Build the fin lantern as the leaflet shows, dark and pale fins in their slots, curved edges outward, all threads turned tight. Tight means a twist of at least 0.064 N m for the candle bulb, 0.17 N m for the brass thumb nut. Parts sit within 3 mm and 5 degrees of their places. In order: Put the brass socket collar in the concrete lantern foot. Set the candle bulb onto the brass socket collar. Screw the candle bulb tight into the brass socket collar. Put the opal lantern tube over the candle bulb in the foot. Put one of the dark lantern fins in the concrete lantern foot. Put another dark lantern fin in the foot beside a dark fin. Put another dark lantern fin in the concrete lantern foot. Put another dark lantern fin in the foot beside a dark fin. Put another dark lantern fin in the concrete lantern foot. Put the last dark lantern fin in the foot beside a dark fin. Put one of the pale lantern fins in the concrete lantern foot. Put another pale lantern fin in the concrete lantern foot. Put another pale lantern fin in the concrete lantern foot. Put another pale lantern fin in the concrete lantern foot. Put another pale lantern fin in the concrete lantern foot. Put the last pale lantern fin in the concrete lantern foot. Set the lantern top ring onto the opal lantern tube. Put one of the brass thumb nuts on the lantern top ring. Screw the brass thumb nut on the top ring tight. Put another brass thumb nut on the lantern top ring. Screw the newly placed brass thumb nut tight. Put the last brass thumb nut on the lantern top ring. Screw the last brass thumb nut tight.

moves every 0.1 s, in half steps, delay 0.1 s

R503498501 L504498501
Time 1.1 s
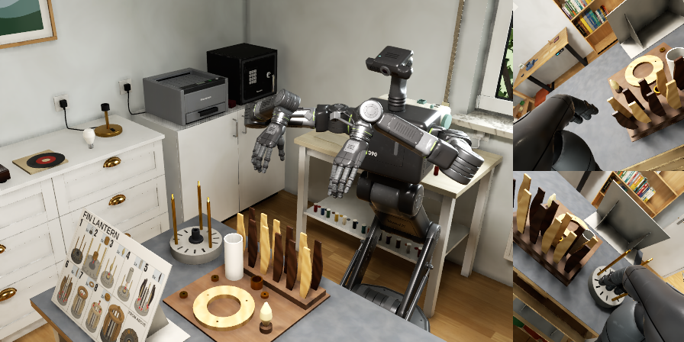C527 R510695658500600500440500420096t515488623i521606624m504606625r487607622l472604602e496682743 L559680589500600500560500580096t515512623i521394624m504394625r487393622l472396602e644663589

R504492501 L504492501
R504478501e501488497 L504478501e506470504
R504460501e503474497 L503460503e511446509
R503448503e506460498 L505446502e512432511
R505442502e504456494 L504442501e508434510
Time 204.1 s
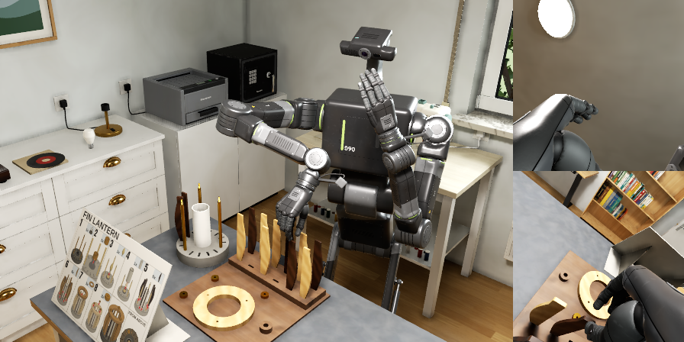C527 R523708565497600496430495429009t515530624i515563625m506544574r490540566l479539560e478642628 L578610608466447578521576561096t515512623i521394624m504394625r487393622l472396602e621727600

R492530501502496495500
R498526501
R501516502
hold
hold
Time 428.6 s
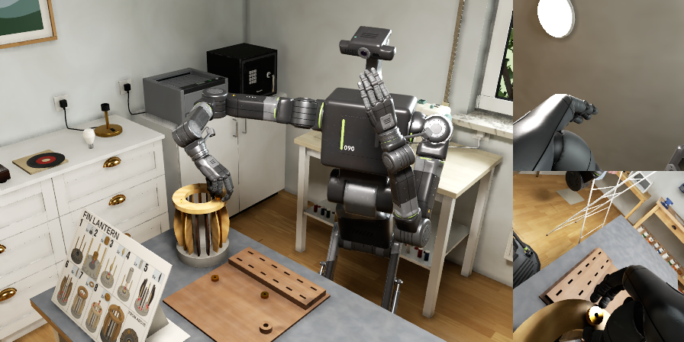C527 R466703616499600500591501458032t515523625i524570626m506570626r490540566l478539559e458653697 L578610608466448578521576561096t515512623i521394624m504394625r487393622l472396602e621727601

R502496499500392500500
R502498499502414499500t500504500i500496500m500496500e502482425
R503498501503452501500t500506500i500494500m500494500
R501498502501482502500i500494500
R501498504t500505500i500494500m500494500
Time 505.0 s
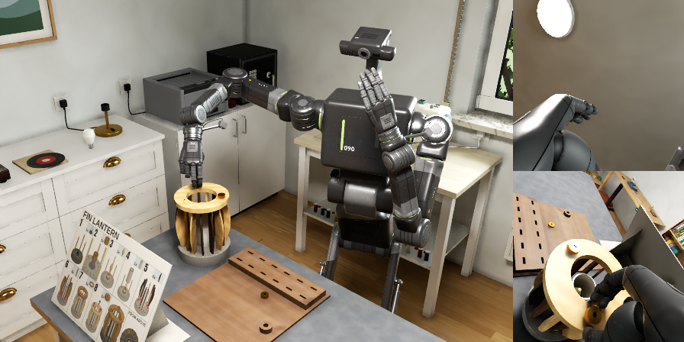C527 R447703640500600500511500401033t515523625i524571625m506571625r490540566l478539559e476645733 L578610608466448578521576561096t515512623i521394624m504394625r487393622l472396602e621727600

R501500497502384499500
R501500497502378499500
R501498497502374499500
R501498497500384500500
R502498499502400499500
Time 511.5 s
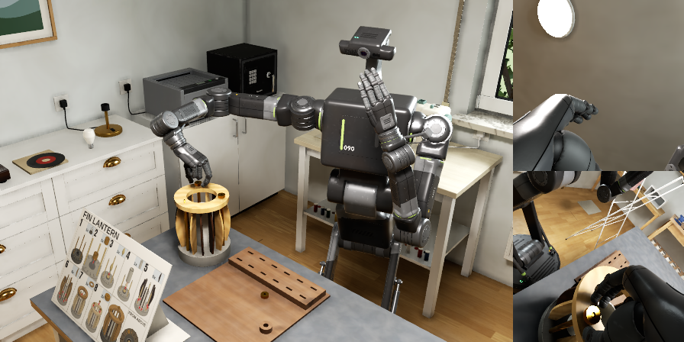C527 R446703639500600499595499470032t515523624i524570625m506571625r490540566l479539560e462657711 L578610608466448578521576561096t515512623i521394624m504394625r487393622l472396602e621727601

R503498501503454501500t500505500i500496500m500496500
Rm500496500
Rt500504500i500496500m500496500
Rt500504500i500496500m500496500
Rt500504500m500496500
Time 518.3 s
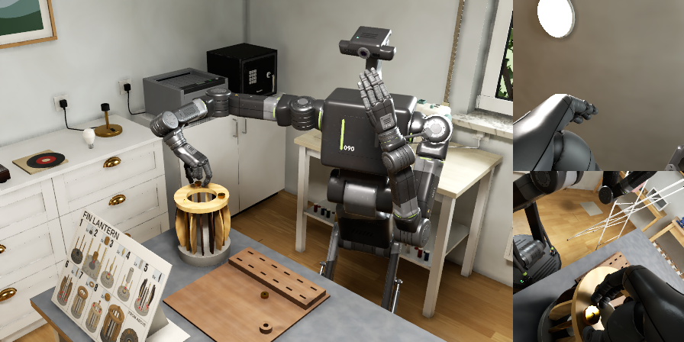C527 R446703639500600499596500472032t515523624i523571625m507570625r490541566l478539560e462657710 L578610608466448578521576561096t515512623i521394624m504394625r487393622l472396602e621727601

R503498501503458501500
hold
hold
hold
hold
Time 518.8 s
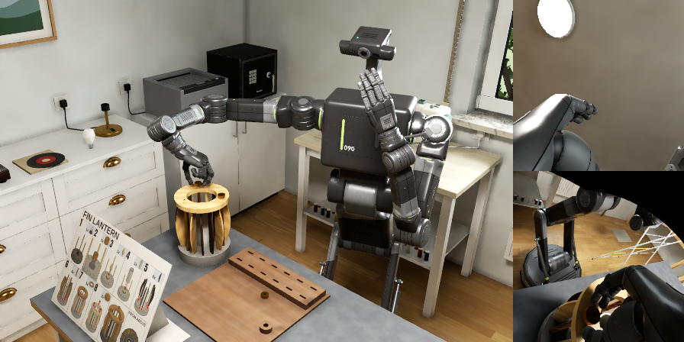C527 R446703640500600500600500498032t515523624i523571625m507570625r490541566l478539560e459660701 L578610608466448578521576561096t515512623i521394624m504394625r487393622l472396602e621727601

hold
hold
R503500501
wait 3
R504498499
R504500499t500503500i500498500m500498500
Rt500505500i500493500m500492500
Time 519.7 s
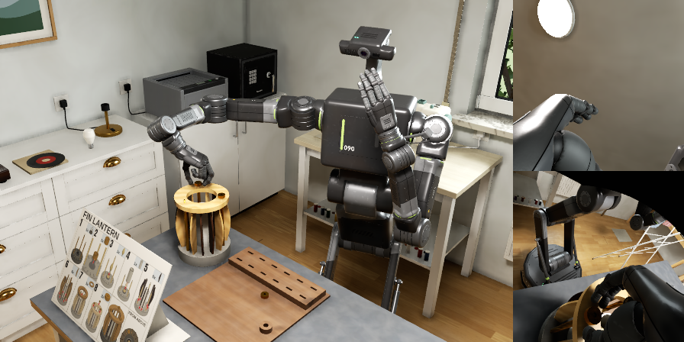C527 R447703640500600500600500498032t515523624i523571625m507570625r490541566l478539560e459660702 L578610608466448578521576561096t515512623i521394624m504394625r487393622l472396602e621727601

Rt500505500i500490500m500490500
Rt500505500i500496500m500495500
Rt500502500i500496500m500496500
Rt501507498i500498499m499497499
Rt502519494i499492497m499491496r500500498l501501498
Rt503530488i498487495m499486493r500500497
R504498499500504500500t504532487i498486495m499486493l501501497
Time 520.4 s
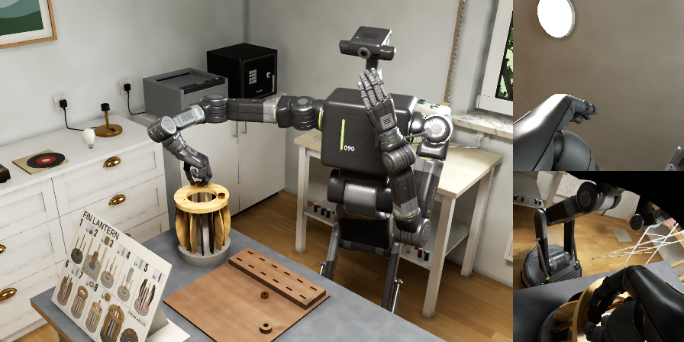C527 R447704640500600500600500498017t515530624i523562625m506561625r490541565l479539559e459660702 L578610608466448578521576561096t515512623i521394624m504394625r487393622l472396602e621727601

R504496499500524500500i498485495m499485493r500500497
R504496501500548500500t504531487i498484495r500500497l500500498
R504498501500572500500l500500498
R504498501500588500500t504530488i497486495m500487494r500500497l500500498
R503498501498596501500t505528489i497488495m500489495l500501498e534470581
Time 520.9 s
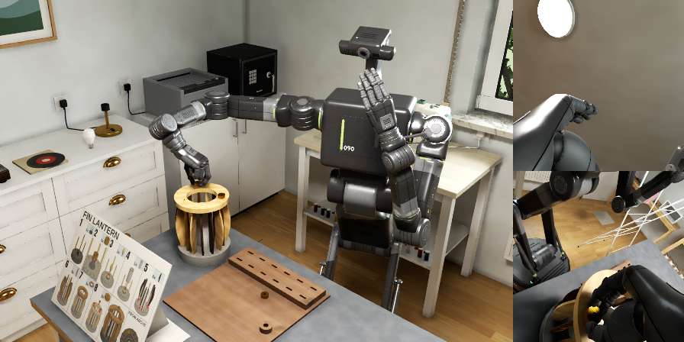C527 R447704640500600501592500461015t514530624i524560625m505559624r490541561l479540555e462656712 L578610608466448578521576561096t515512623i521394624m504394625r487393622l472396602e621727601

R502498499498598501500t505526491i498489496m500490496r500501497l500501498
R504498499498598501500t505523492i498490497m500491496r500501497l500501498
R504498499500596500500t505522492i498491497l500501498e544470567
R504498499500584500500t505521493i498492497m500491496r500501498l500501498
R504498499498570501500t507519494
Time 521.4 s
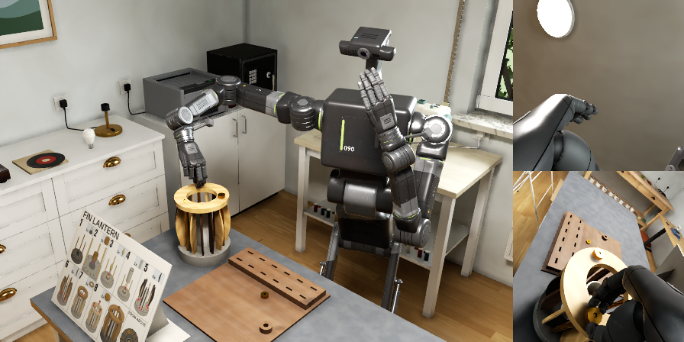C527 R447704640500600501539501408015t512530624i523561625m506561625r490542557l478541552e471650727 L578610608466448578521576561096t515512623i521394624m504394625r487393622l472396602e621727600

R504498499498552501500r500501499
R501498497500540500500t509520494
R501498497500538500500t510522493m499488495
R499498498501542502500t507524492i499492498m499486494
R499498498501544502500t507526490i499492497m499485493
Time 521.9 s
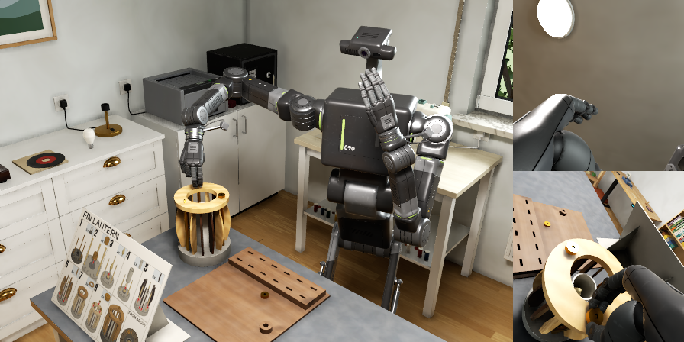C527 R447704640500600500494500400015t513530624i523559624m507562625r490542556l478542551e476644734 L579610608466448578521576561096t515512623i521394624m504394625r487393622l472396602e620727601

R499498498500544500500
R499498498500546500500t508524491
R499498498500546500500
R499498498500546500500t510522492
R499498498500546500500
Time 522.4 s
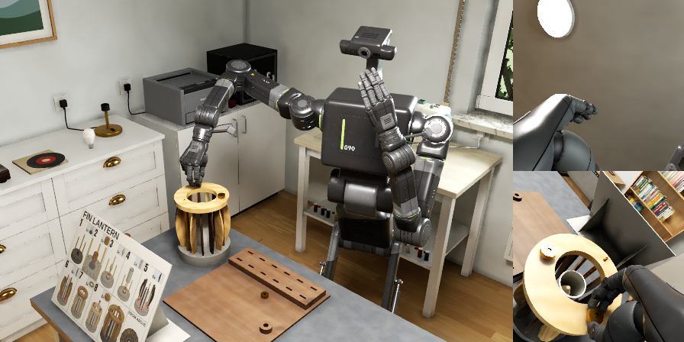C527 R447704640500600500457500409014t511531623i524559624m506563625r490542556l478542551e479638734 L578610608466448578521576561096t515512623i521394624m504394625r487393622l472396602e620727601

R499498498500548500500
R499498498500548500500t512521493i497493498e489512493
R500498500500546500500
R500498500500546500500
R498498501502548499500t513521493i497494497m499486493
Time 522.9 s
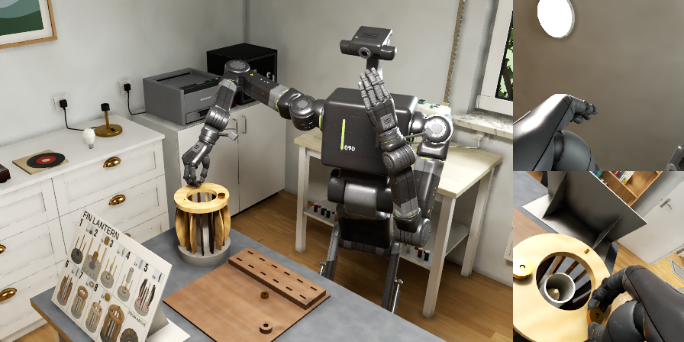C527 R447704639500600500426500433015t511531624i524559624m506563626r490542556l478542551e477639733 L578610608466448578521576561096t515512623i521394624m504394625r487393622l472396602e620727601

R498498501502548499500t514520493
R502498499500542500500t514520493i498493497m499487494
R505498496500532500500t513522492i498490497
R504498494500520500500t512526490i498486496m499488495
R504498494t510527490i497486495
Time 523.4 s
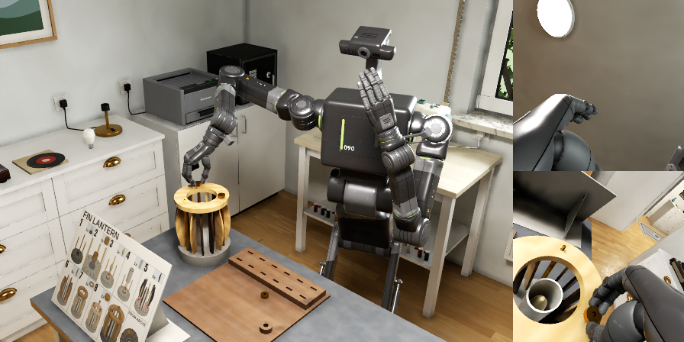C527 R446704640500600499407499463015t515530624i524562625m506560624r490542556l478542551e472642728 L578610609466448578521576561096t515512623i521394624m504394625r487393622l472396602e620727601

Rt505527489i498486494m500487494
Rt504526490i498487495
hold
R503498497502506499500t503524491m500489495
R505498496502514499500
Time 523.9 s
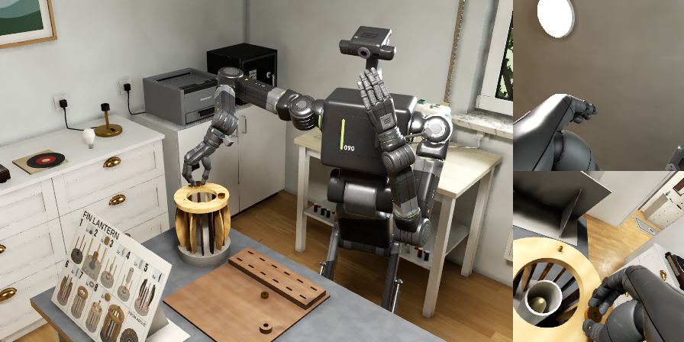C527 R446704640500600500406499466014t519531624i524561625m506560624r490542556l478542551e471643726 L578610608466448578521576561096t515512623i521394624m504394625r487393622l472396602e621727601

R503498497500524500500t503522492i497488496
R503498497500532500500
R503498497500536500500i497489496m500489495
R503500497500538500500t505521493
R502498499500536500500
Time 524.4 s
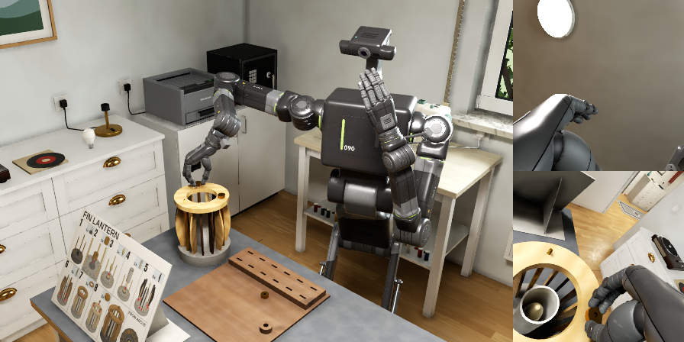C527 R447703640500600500401500486015t515531624i524561625m506561625r490542556l478542551e468647722 L578610608466448578521576561096t515512623i521394624m504394625r487393622l472396602e621727601

R502498499502532499500i498490496m500487494
R503498501502522499500
Rt510521492
R504500501500504500500
Rt511522492
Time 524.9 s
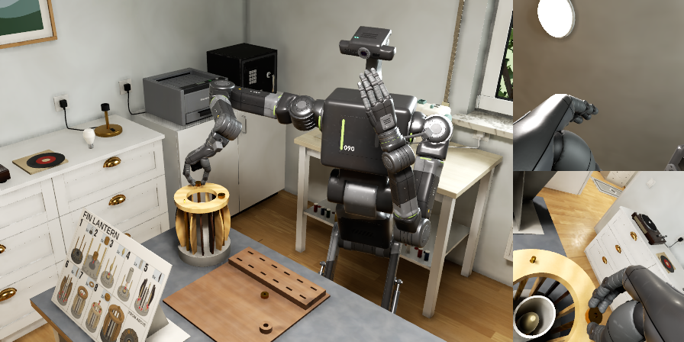C527 R447703640500600500400500508016t512531624i524561625m507562625r490542556l478542551e464651716 L578610608466448578521576561096t515512623i521394624m504394625r487393622l472396602e621727601

R504498499t511524491i497488496m498486494
Rt509520494i498490497m499489496
Rt503507499i499496499m500496499
Rt500499500i501500500m501501500
Rt500498500i500501500m500501500
Ri500502500m500502500
Rt500498500i500502500m500502500
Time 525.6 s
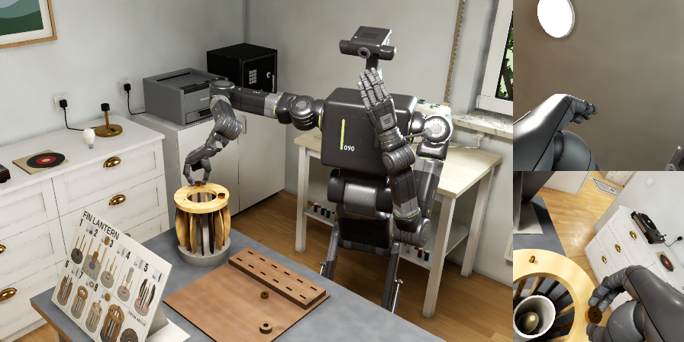C527 R447703640500600500400500509020t512529624i524564625m507564626r490542556l478542551e464652716 L578610608466448578521576561096t515512623i521394624m504394625r487393622l472396602e620727601

Rt501495500i500506500m500506500r500499502l500499501
Ri499506500m500507499r500497503l500500503
Rt502496500m500505500r500498506l500499504
Rl501497504
R501498497500496500500r500500503l501498505
R501498497500470500500t501500500r500500502
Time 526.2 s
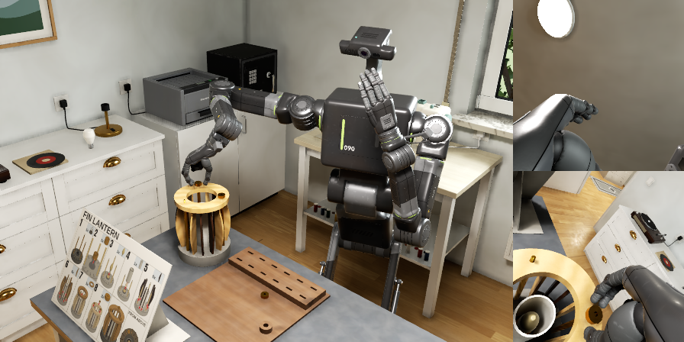C527 R447704640500600500400500509032t514524624i523570625m507571625r490540562l478540556e464652716 L578610608466448578521576561096t515512623i521394624m504394625r487393622l472396602e620727601

R504498499500440500500r500500502
R504498501500412500500r500500502l500500502e553442575
R504496501500396500500r500500502
R503496501500400500500r500500502
R500496500498412501500m499500500
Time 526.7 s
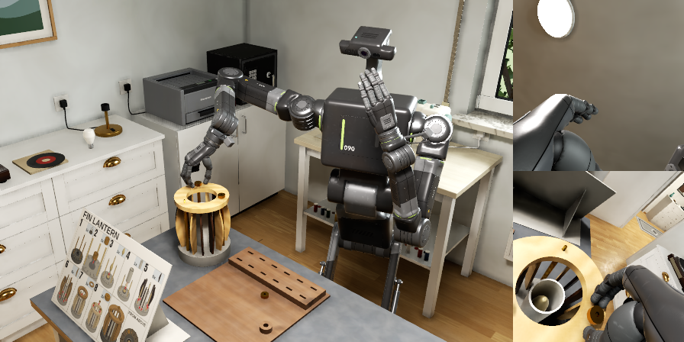C527 R447704640500600501411501455032t515523624i523570625m507571625r490540564l478539559e473642728 L578610608466448578521576561096t515512623i521394624m504394625r487393622l472396602e620727601

R501498497497420499500r500500501
R499496498497424499500
R499496496498430501500
R499496496498452501500
hold
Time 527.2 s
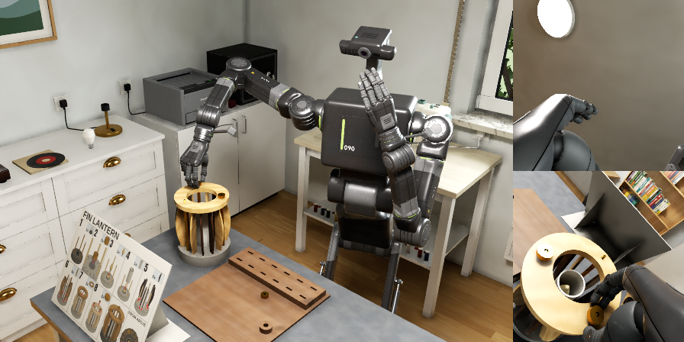C527 R447704640500600501461501408032t515524624i523570625m506571625r490540566l478539560e479636734 L578610608466448578521576561096t515512623i521394624m504394625r487393622l472396602e620727601

hold
hold
hold
Rt500502500i500498500m500497500
Rt500507500i500492500m500492500
Rt500502500i500499500m500499500
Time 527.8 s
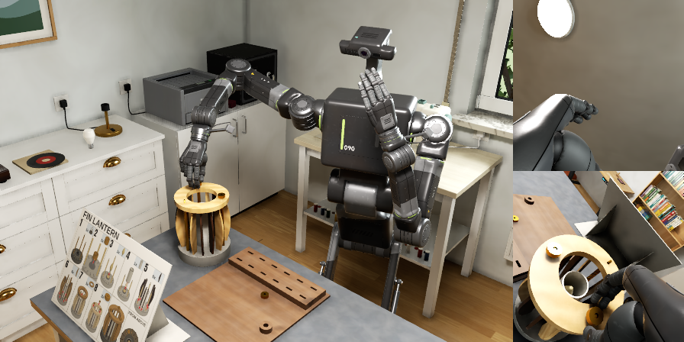C527 R447704640500600500469500405030t515524624i523569625m506569625r490540566l478539560e479637734 L578610608466448578521576561096t515512623i521394624m504394625r487393622l472396602e621727601

Rt501512498i500494499m500494498r500500499l501500498
Rt500502500i500497500m500496500r500500501l501500500
Rt500502500
Rt500496501i500497501m500502501r500500501l500500501
Rt501509498i500497499m500496498r500500499
Rt502522493i499491497m500490496r500500497l500500498
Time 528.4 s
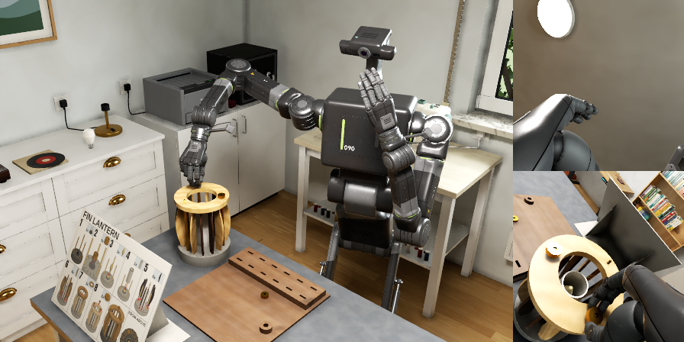C527 R447703640500600500469500405020t515528624i524562626m506565626r490540566l479539560e479637734 L578610608466448578521576561096t515512623i521394624m504394625r487393622l472396602e620727601

Rt503528489i498489495m500487494
Rt502521493i498492497m500490496r500500497l501500497
R501498497500510500500t502521492i498490496m499488495r500500497l501500497
R501498497500522500500i499490497r500500497
R501498497501534502500r500500497l500500498
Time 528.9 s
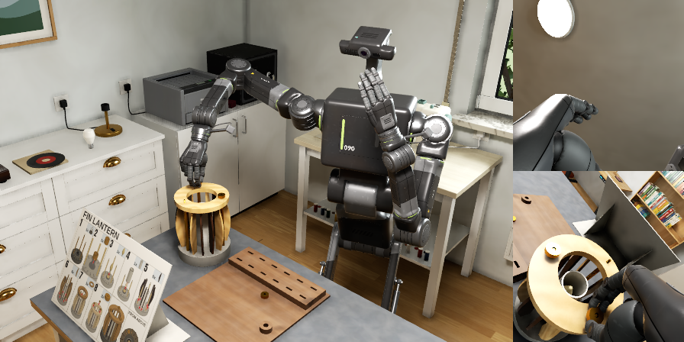C527 R447704640500600500463500407015t515532624i523560624m506563625r491540561l479539556e479636734 L578610608466448578521576561096t515512623i521394624m504394625r487393622l472396602e620727601

R501498497501540502500t503525490i498489496m500486494r500500497l500500498
R499498498500544500500t505528489i498489496m500484493l500500498
R499498498500544500500t506531487i497488495m500483492r500501497l500501498
R499498498500544500500t508530487l500501498
R499498498500546500500t509528488i498490496
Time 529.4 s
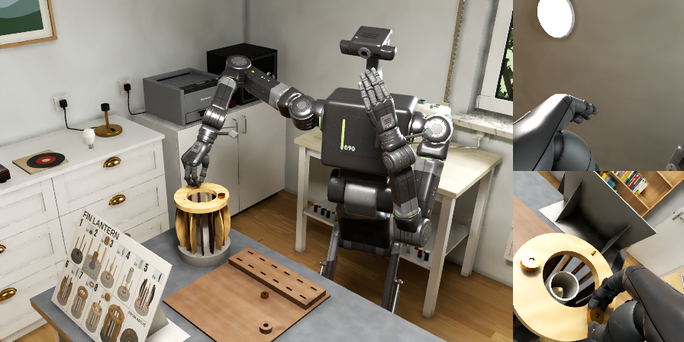C527 R447704639500600500435500424014t510532623i524558624m507564625r491540558l479540553e479634733 L578610608466448578521576561096t515512623i521394624m504394625r487393622l472396602e620727601

R498498501500546500500t511527490i498491497m498483493r499501499l500501499
R498498501500546500500t513526490i498493497l500501499
R498498501500546500500t514524491m497484493r499502499
R498498501502544499500t516522492i498495498m498486494l500501499
R496498501503540501500t518520493i498496499
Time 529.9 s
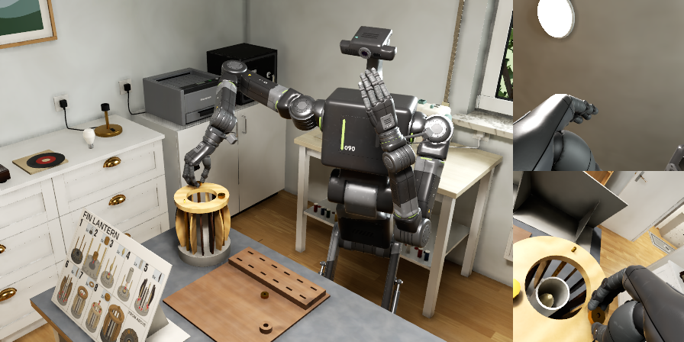C527 R448704639500600499411500454013t506533623i524557624m506565626r490542556l478541551e475637729 L578610608466448578521576561096t515512623i521394624m504394625r487393622l472396602e620727601

R497498503503534501500t519520494i498497499
Rt509519493m499485493r500501500
R500498506502508499500t497511496i499498499m499483492
Rt492508497i499494498m500489496
Rt492503500i500495499
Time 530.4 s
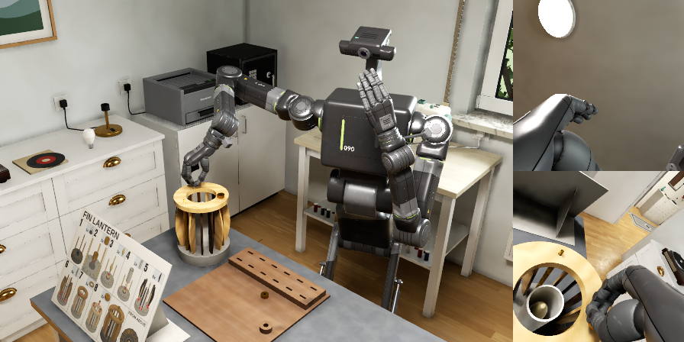C527 R446704638499600499404499471000t525549618i522555623m506560624r490543556l478542551e471641725 L578610608466448578522576561096t515512623i521394624m504394625r487393622l472396602e620727601

Rt492502500i500496499
Rm499491497
Rt492498501i500497499m499492497
Rt491494503i500499500m500494498
Rt492492503m500495498
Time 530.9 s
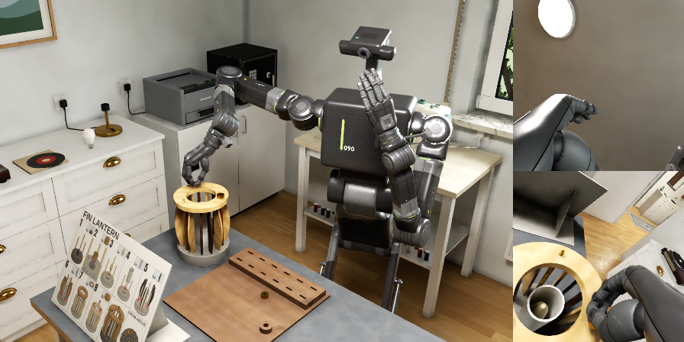C527 R446704639499600499404499471000t525549619i523556624m506560625r490543556l478542551e471641725 L578610608466447578521576561096t515512623i521394624m504394625r487393622l472396602e620727601

Rt491488504i500503500m500499499r500499502l500499501
Rt491479505i500510501m500507500r500499503l501498505
Rt490475505i501512500m500511500r500498508l501497506
Rt490473505i500511500m500511500r500499505l501498507
Rt488474504m500506500
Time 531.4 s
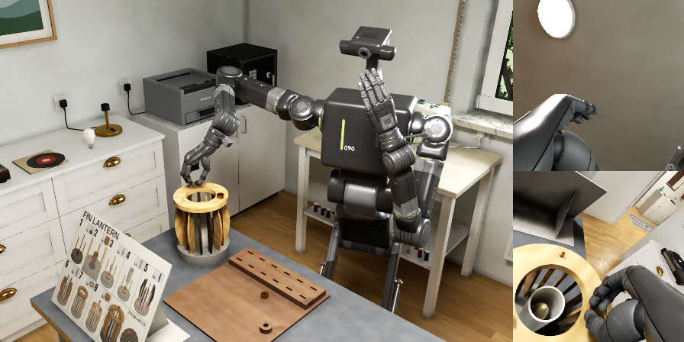C527 R447703639499600499404499471016t522536622i524567625m506568625r490541561l479539556e471641725 L578610608466447578521576561096t515512623i521394624m504394625r487393622l472396602e621727601

Rt493484501r500500502
Rt499498500r500500502l500500501
Rt502504500r500500502
Rt503506500
Rr500499501
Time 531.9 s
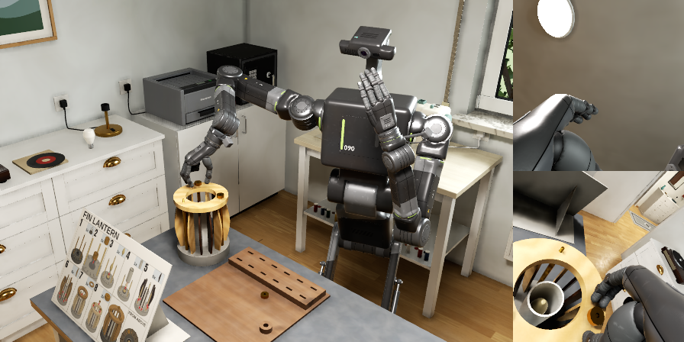C527 R447704640500600500404500471036t514521624i524571625m506572625r490541565l479539559e471641725 L578610608466448578521576561096t515512623i521394624m504394625r487393622l472396602e620727601

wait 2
Ri500501500
Rt500506499i500499500m500498500
R502498499500494500500t500501500m500499500
R503498501500470500500t500507499i500498500m500497499
R501498504500442500500t500498500i500500501m500500501e539466539
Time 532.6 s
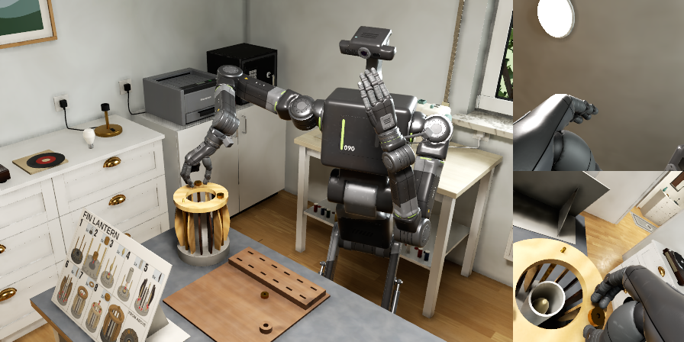C527 R447704640500600500406500467031t515525624i524570625m506570625r490540566l479539559e471641725 L578610608466448578521576561096t515512623i521394624m504394625r487393622l472396602e620727601

R501496504500428500500
R503496501500422500500
R502498499500422500500
R499498498500426500500m500500499
R497498499500432500500
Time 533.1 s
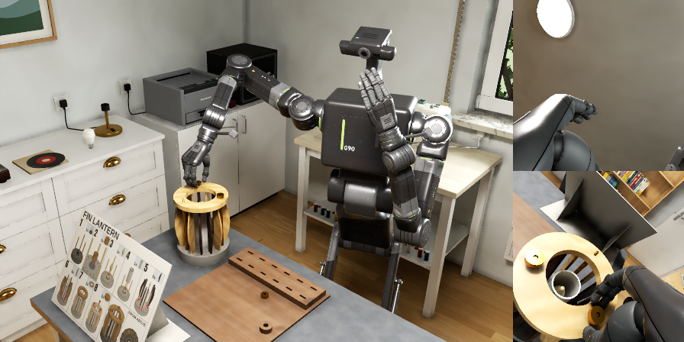C527 R447704641500600501444501417032t515523624i524571626m506570626r490540566l479539559e479633733 L578610608466448578521576561096t515512623i521394624m504394625r487393622l472396602e620727600

R497498499498434501500e493542511
R501498497497430499500
R503498497499428498500
R503496497500448500500
R502496495500476500500
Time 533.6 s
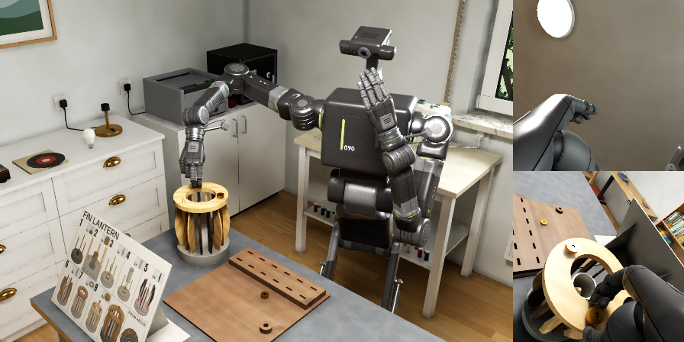C527 R447704641500600500499500400032t515523624i524571626m506570625r490540566l479539559e477641734 L578610608466448578521576561096t515512623i521394624m504394625r487393622l472396602e621727601

R503498497500494500500
hold
hold
hold
hold
R499500498
